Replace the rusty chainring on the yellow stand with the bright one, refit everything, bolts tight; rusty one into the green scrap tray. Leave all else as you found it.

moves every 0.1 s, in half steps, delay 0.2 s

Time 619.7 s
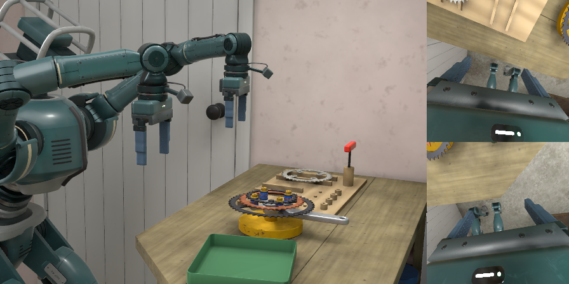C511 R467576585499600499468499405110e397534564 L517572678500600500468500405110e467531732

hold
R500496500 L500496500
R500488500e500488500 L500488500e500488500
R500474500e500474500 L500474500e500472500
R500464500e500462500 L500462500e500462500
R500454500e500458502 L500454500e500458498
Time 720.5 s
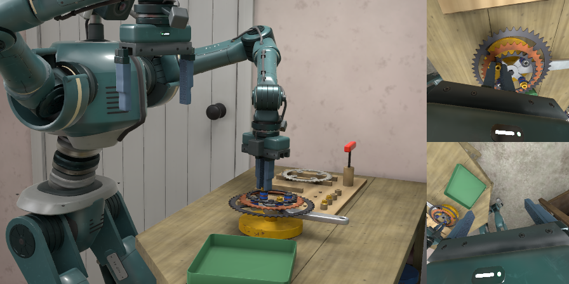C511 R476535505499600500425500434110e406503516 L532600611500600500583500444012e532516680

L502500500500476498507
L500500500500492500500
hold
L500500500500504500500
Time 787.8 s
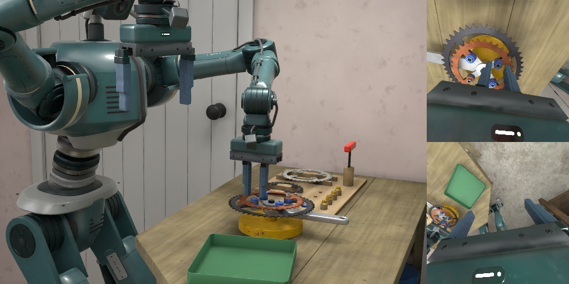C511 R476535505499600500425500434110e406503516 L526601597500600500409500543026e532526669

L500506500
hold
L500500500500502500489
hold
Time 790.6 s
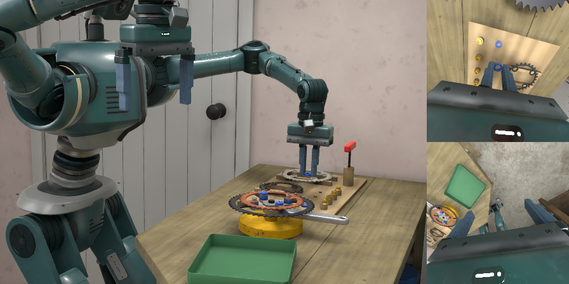C511 R476535505499600500425500434110e406503516 L565603647500600500410500543018e532529711

L502550502
L500530498
L500512498
hold
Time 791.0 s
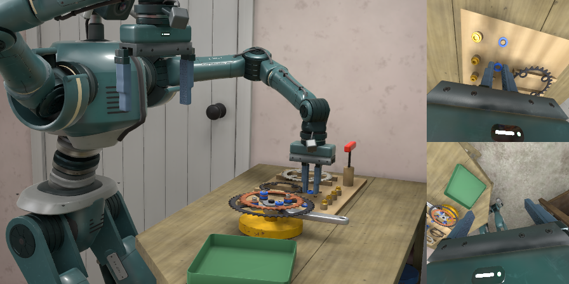C511 R476535505499600500425500434110e406503516 L566613648500600500410500543018e532533710

hold
L500508502
L501514504
L501514504
L502510500
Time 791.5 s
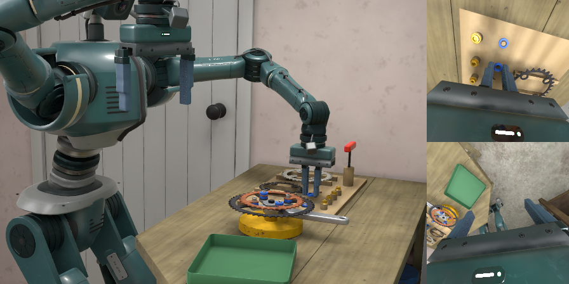C511 R476535505499600500425500434110e406503516 L567615648500600500410500543018e533534709

L500508500
L500506500
L500506500
L500506500
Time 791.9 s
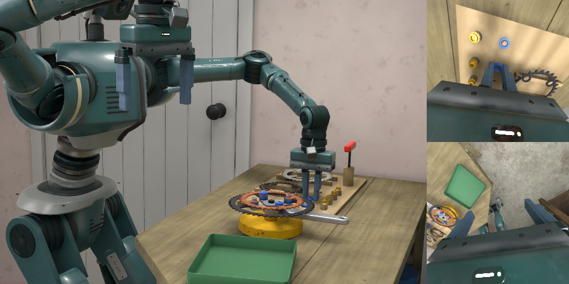C511 R476535505499600500425500434110e406503516 L567617649500600500410500543018e533535709

hold
L498502500
hold
hold
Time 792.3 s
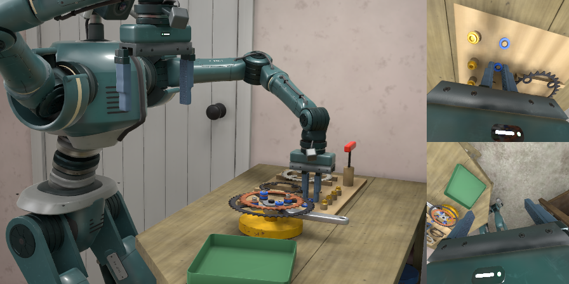C511 R476535505499600500425500434110e406503516 L567618649500600500410500543018e533535709

L500500500500502500510
L500500500500502500508
L500500500500500500500
hold
hold
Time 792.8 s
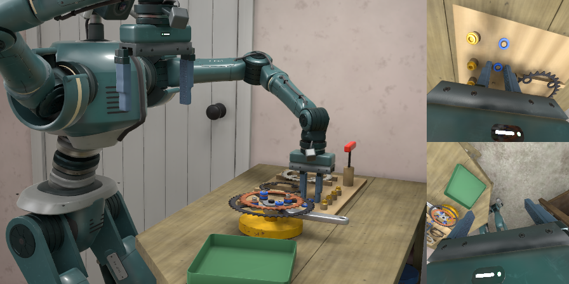C511 R476535505499600500425500434110e406503516 L567618649500600500410500543026e533536709

hold
L500488500
L500474500
L500448500
L498428498e495466507
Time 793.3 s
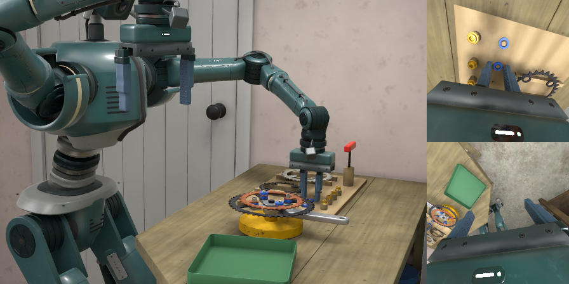C511 R476535505499600500425500434110e406503516 L567617649500600500410500543026e533535709

L488422486e496464501
L473430472500500500503e497466496
L454452452e503474476
L438474433e507480461
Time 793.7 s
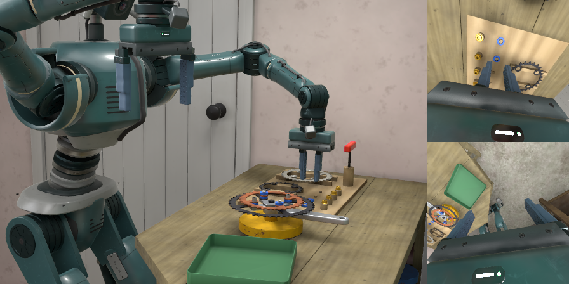C511 R476535505499600500425500434110e406503516 L564600646500600500410500543029e531527711

L428490422e511488445
L423498415e510490437
L421502415e509494431
L424500419e506492428
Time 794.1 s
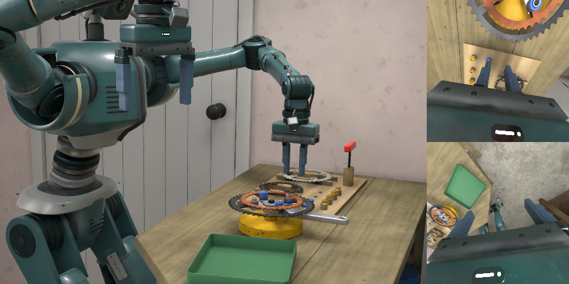C511 R476535505499600500425500434110e406503516 L549596629501600500410500543029e533524700

L435500431e502494438
L449502447e499496447
L468506467
L486508484
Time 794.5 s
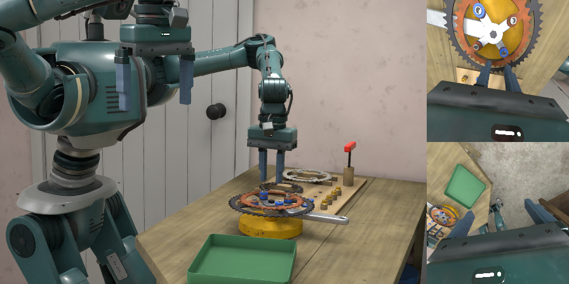C511 R476536505499600500425500434110e406503516 L534597613501600500410501543029e534522686

L495508493
hold
hold
hold
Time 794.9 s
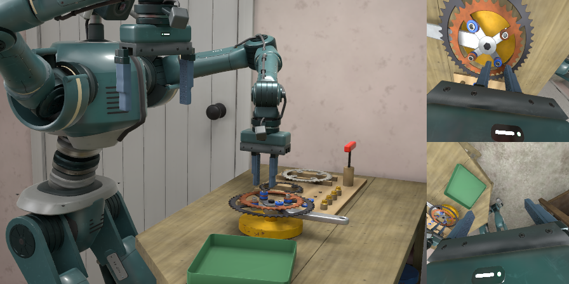C511 R476535505499600500425500434110e406503516 L532598611500600500410500543029e534523683

L502506500500500500497
L502512500
L500516500
L500518500
L500516500
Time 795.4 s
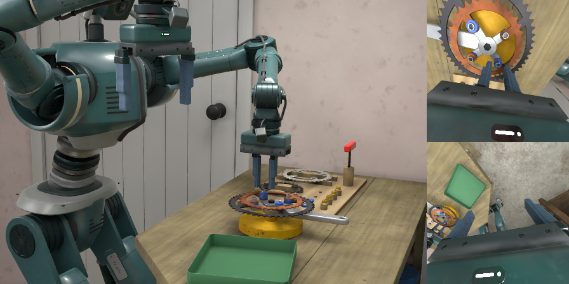C511 R476535505499600500425500434110e406503516 L533600611500600500410500543026e534524683

L500512500
hold
L500502500
L500500500500500500489
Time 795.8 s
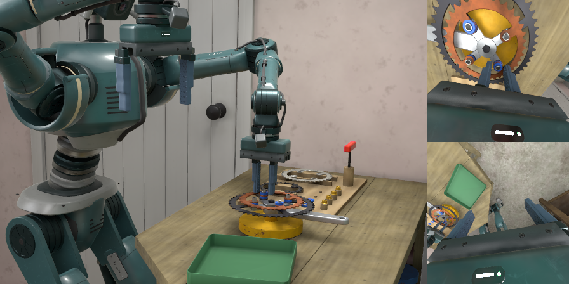C511 R476535505499600500425500434110e406503516 L532603611500600500410500543026e534526682

hold
hold
L500500500500500500494
hold
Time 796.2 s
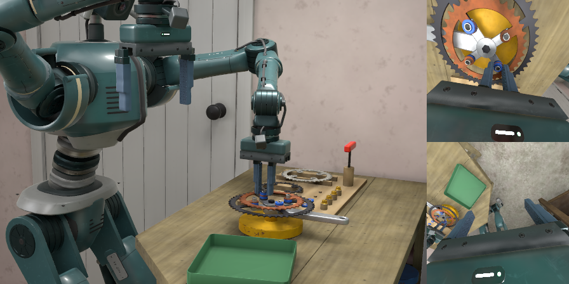C511 R476535505499600500425500434110e406503516 L532603611500600500410500543018e534526682

hold
L500492500
L500484500
L500478502
L501476504
L512478514
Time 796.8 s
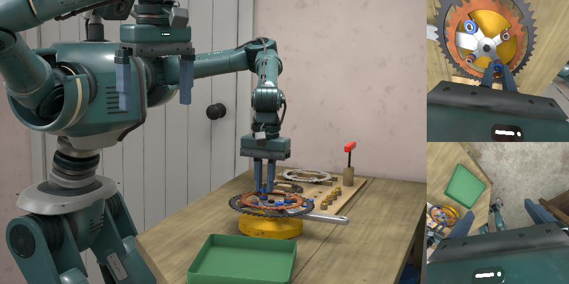C511 R476535505499600500425500434110e406503516 L532600611500600500410500543018e534524683

L526484530
L544490552e499494552
L558496568e497498568
L568498580e494504574
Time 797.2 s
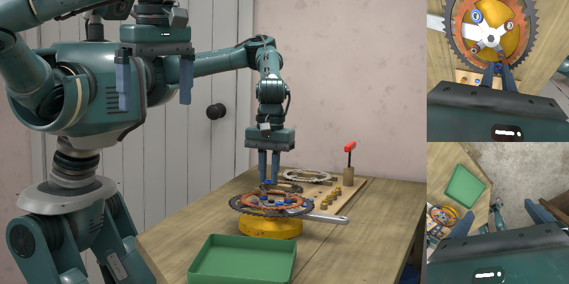C511 R476535505499600500425500434110e406503516 L538596618500600500410500543018e534523690

L573500586e490506573
L575500589e486506573
L573500588
L573502588
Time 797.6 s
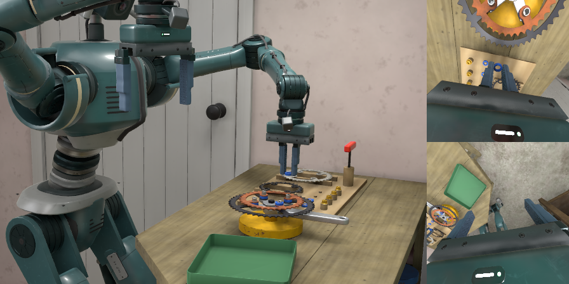C511 R476535505499600500425500434110e406503516 L551596634500600500410500543018e533524703

L572508584
L559526570
L544546552e496518518
L524564529e502520502
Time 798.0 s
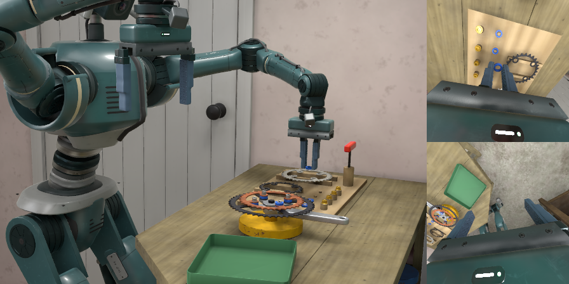C511 R476535505499600500425500434110e406503516 L568599655500600500410500543018e529528717

L511568511e505522495
L504556503
L502534500
L500516500
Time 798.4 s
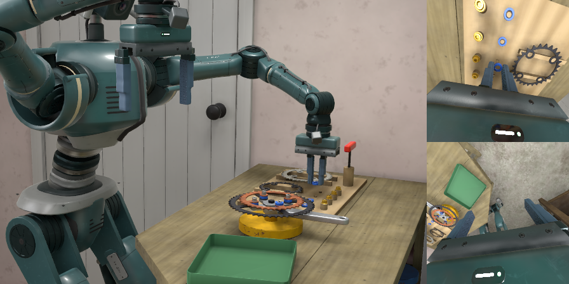C511 R476535505499600500425500433110e406503516 L572612659500600500410500543018e530533716

hold
hold
L500506500
L500514500
L500514502
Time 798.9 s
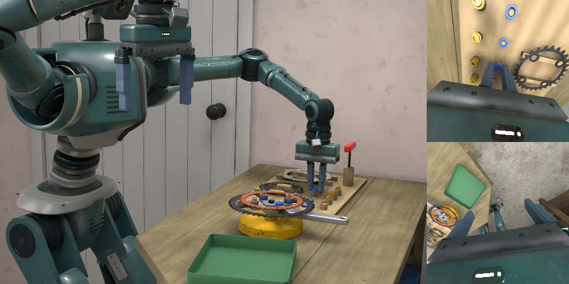C511 R476535505499600500425500434110e406503516 L572614659500600500410500543018e530534716

L500510502
L500508500
L500506500
L500506500
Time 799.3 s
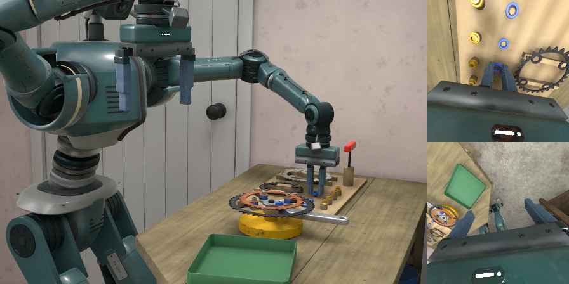C511 R476535505499600500425500434110e406503516 L572617660500600500410500543018e531535716

L500508500
hold
hold
hold
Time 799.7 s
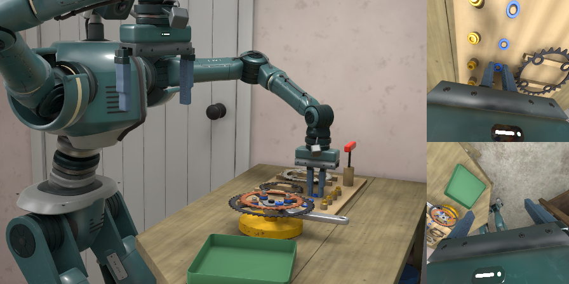C511 R476535505499600500425500434110e406503516 L572618659500600500410500543018e531536715

L500500500500500500510
L500500500500500500508
hold
hold
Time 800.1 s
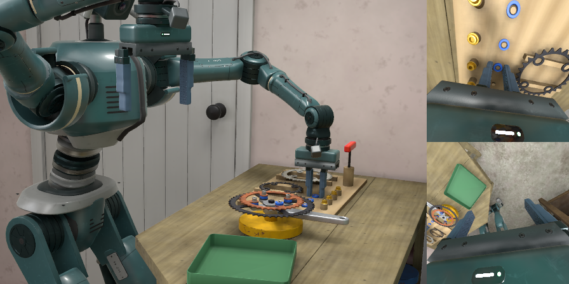C511 R476535505499600500425500434110e406503516 L572618659500600500410500543028e531536715

hold
hold
L500488500
L500474500
L500450500
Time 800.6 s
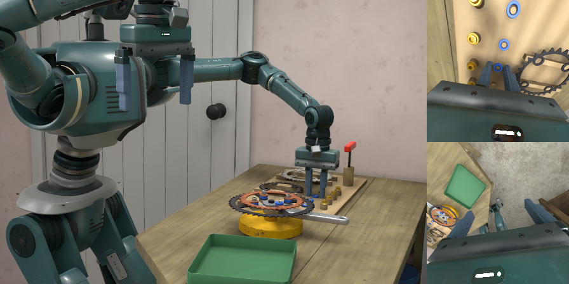C511 R476535505499600500425500434110e406503516 L572618659500600500410500543026e531535716

L498430498
L492422485e496466501
L484428468500500500503e499464490
L473450442e508474469
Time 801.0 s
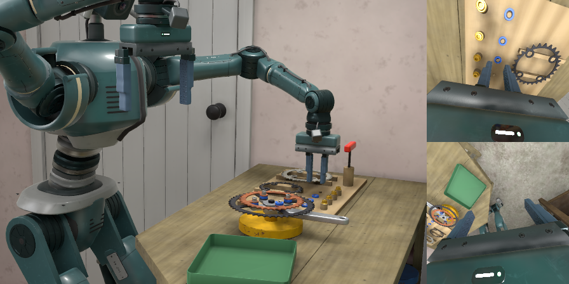C511 R476535505499600500425500434110e406503516 L571604658501600500410500543026e529530717

L460474418e515482450
L454490403e519490432
L451496397e518494426
L449500396e515494419
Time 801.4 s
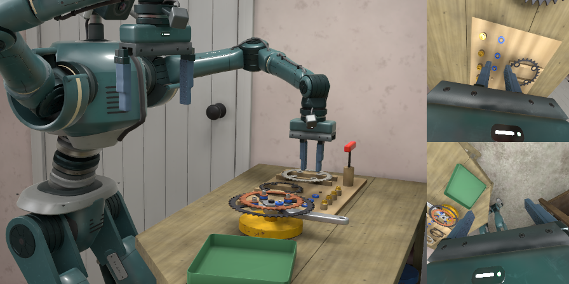C511 R476535505499600500425500434110e406503516 L564596641501600500410501543029e532525707

L449502396e509492416
L449500396
L449500396
L451500397
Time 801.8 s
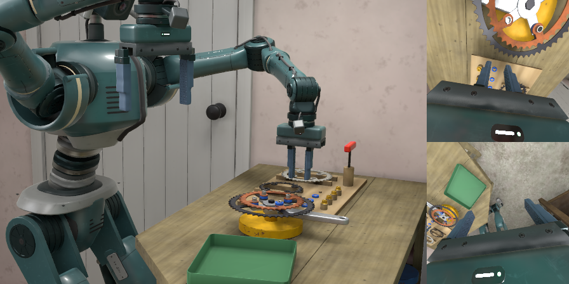C511 R476535505499600500425500434110e406503516 L554596621501600500410501543029e534524694

L453500401e488500410
L459500416e484498421
L470500436
L481506461
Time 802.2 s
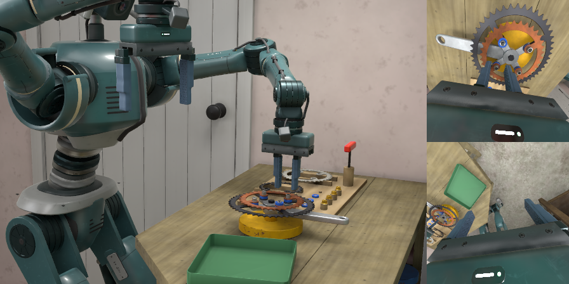C511 R476535505499600500425500434110e406503516 L542596597501600500410501543029e532525669

L490510481
L497508492
hold
hold
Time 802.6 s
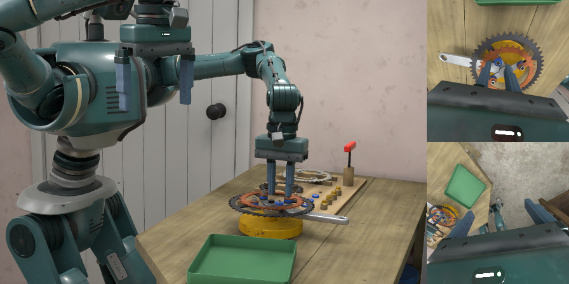C511 R476535505499600500425500434110e406503516 L540598591501600500410501543029e531527663

L500500502500500502500
hold
hold
L500506500500500500497
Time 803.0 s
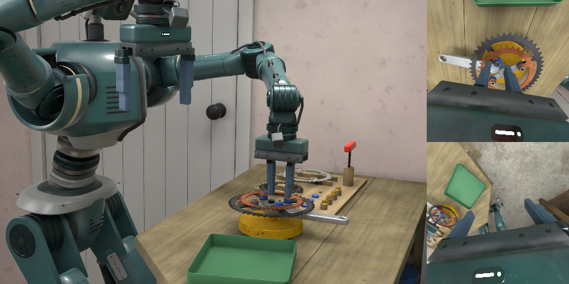C511 R476535505499600500425500434110e406503516 L540598591500600500410500543029e531527663

L500512500
L500518500
L500518500
L500516500
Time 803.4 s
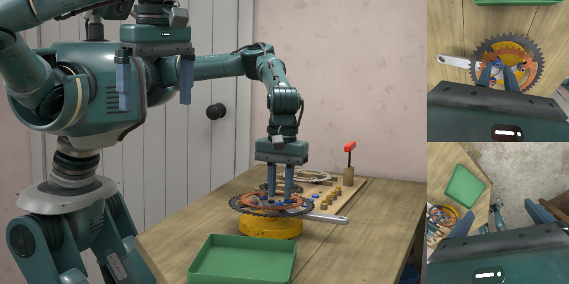C511 R476535505499600500425500434110e406503516 L540600591500600500410500543026e531528663

L500512500
L500508500
hold
hold
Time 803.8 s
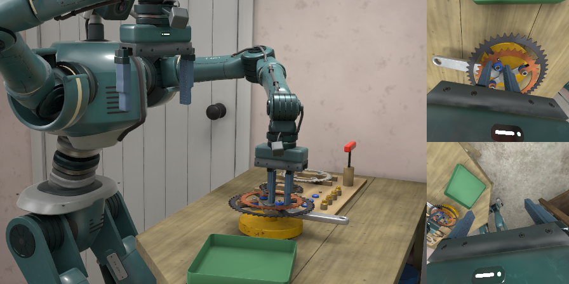C511 R476535505499600500425500434110e406503516 L540603591500600500410500543026e531530663

L500498500500500500489
hold
hold
hold
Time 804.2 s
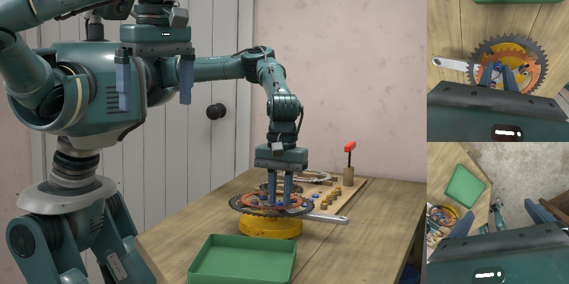C511 R476535505499600500425500434110e406503516 L540603591500600500410500543019e531530663

L500500500500500500495
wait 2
L500494500
L500484500
L500476500
L502476502
L508480517e502480516
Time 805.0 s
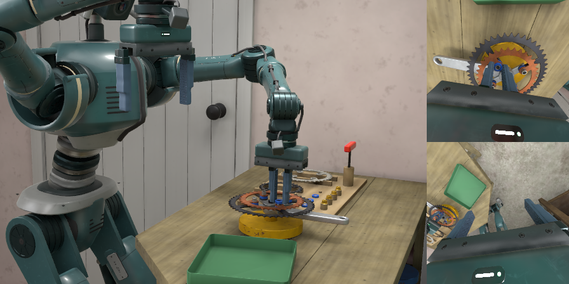C511 R476535505499600500425500434110e406503516 L540601591500600500410500543018e531528664

L518484535
L531490559
L538496580
L546498595e512494588
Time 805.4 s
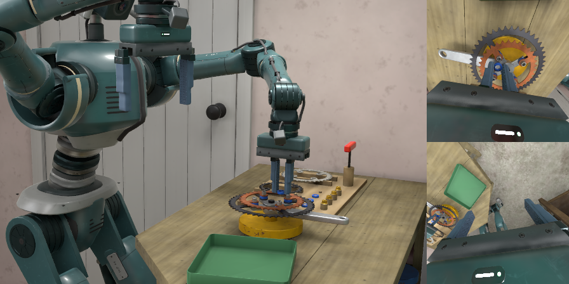C511 R476535505499600500425500434110e406503516 L542596596500600500410500543018e533525671

L549498603e506490592
L551500606
L551502604
L551500604
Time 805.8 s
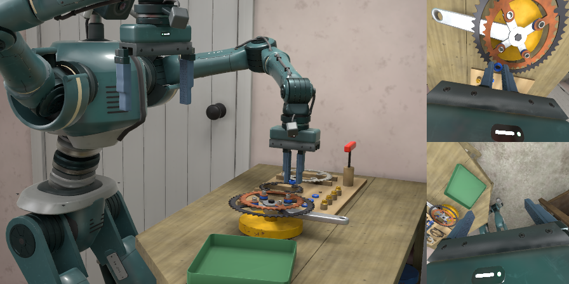C511 R476535505499600500425500434110e406503516 L552596618500600499410500543018e534524691

L549500603e488504577
L551500604e482500574
L551500604e481504568
L549502603502500498500
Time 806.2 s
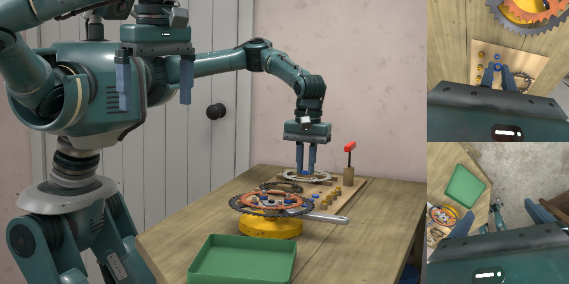C511 R476535505499600500425500434110e406503516 L563596641500600500410500543018e532526709

L548506597
L540526580
L530546561
L517564537500500500500
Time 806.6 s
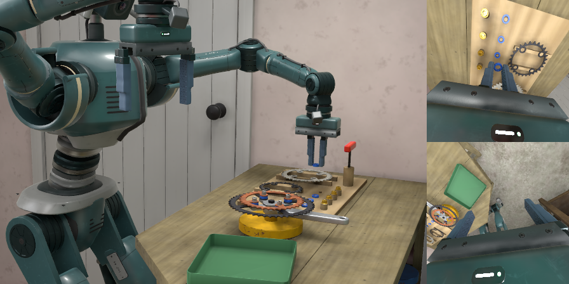C511 R476535505500600500425500434110e406503516 L572597661500600500410500543018e528528719

L508568515e502518498
L503554504
L500534498
L500516500
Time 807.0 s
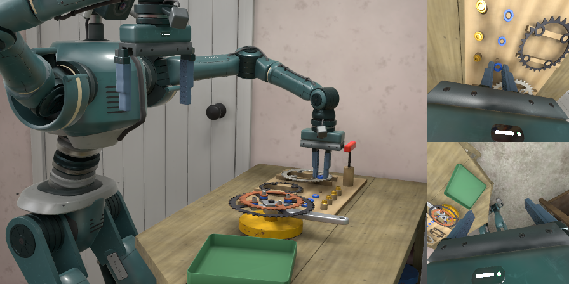C511 R476535505499600500425500434110e406503516 L577611670500600500410500543018e528533721

L500504500
hold
hold
L500506502
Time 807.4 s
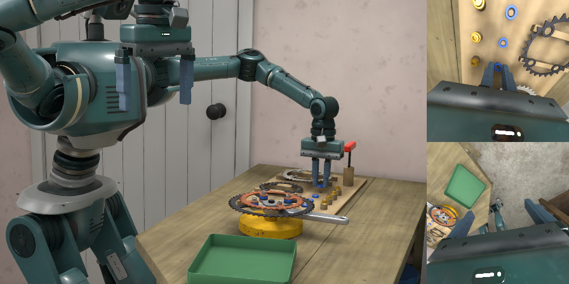C511 R476535505499600500425500434110e406503516 L577614670500600500410500543018e528534721

L502514502
L502516502
L500512502
L500506500
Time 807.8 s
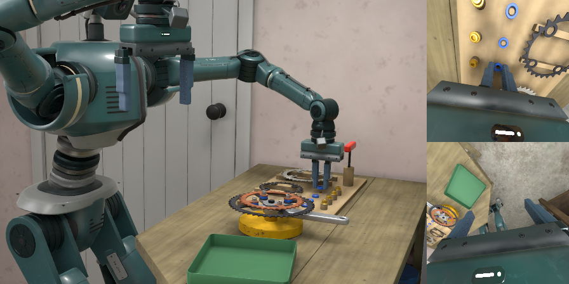C511 R476535505499600500425500434110e406503516 L577616670500600500410500543018e528535721

L500506500
L500506500
L500506500
L500504500
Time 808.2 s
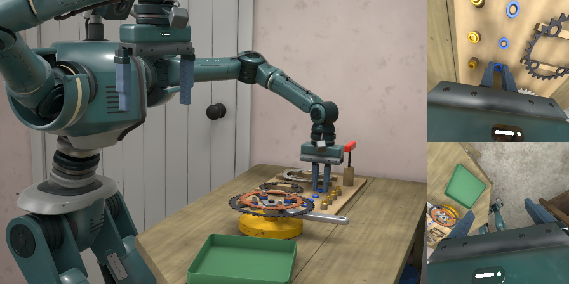C511 R476535505499600500425500434110e406503516 L577618671500600500410500543018e528536721

hold
hold
L500500500500500500510
L500500500500500500508
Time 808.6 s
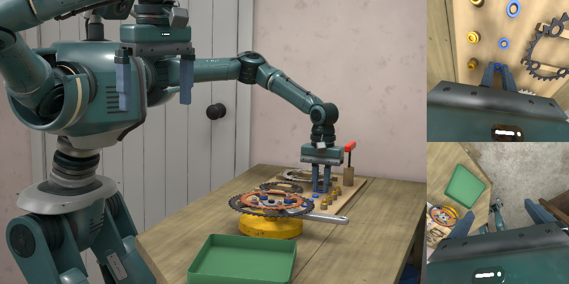C511 R476535505499600500425500434110e406503516 L577618671500600500410500543018e528536721

hold
hold
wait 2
L500490500
L500476500
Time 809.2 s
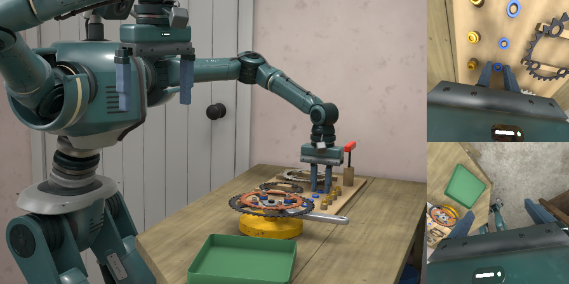C511 R476535505499600500425500434110e406503516 L577618671500600500410500543026e528536721

L500454500
L498434498
L489424489e493466507
L477428475
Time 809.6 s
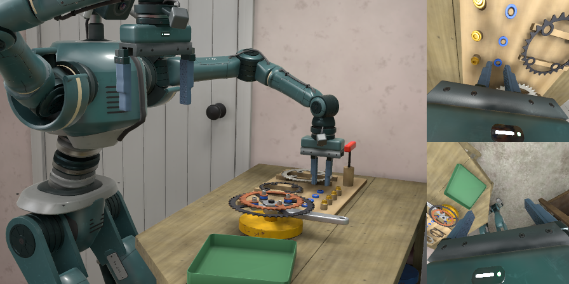C511 R476535505499600500425500434110e406503516 L577609670500600500410500543026e527533722

L459448456
L442472438
L431490426
L426496420e513484465
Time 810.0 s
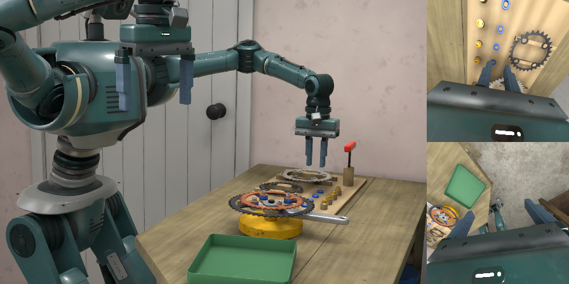C511 R476535505499600500425500434110e406503516 L568597661500600500410500543026e527528722

L424500417e516486454
L424500417e517488448
L424502419e516488444
L424500419e515488435
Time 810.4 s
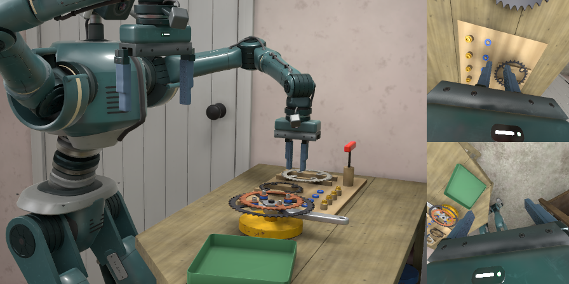C511 R476535505499600500425500434110e406503516 L552597643501600500410500543026e530525712

L424500417e514490427
L424500417
L426502420
L431502424
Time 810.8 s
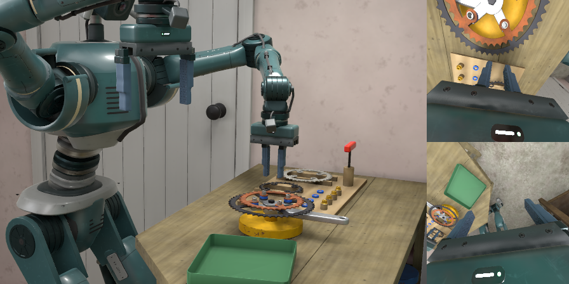C511 R476535505499600500425500433110e406503516 L535597624501600500410500543026e533522696

L442500438e499494433
L456502452e497494447
L476508471e498500469
L488514486
